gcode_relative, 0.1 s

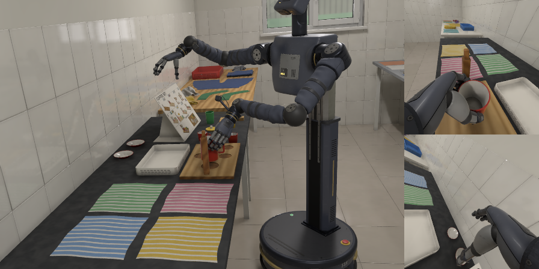R 526 -466 401, 34 0 -94, 94 -2 34, 96, tips 15 -12 123, 21 106 124, 4 106 125, -13 107 122, -28 104 102. L 550 -84 130, 47 -44 -76, -68 -73 0, 73, tips 15 -4 125, 21 -91 125, 3 -92 125, -13 -88 122, -28 -89 109. Base. Camera 1456 1308 706, -50 -81 -31, -83 55 -8

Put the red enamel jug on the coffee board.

T2 G91 G1 X1.3 Y1.1 Z-3.5 A0.0 B0.0 C0.0 S57.7
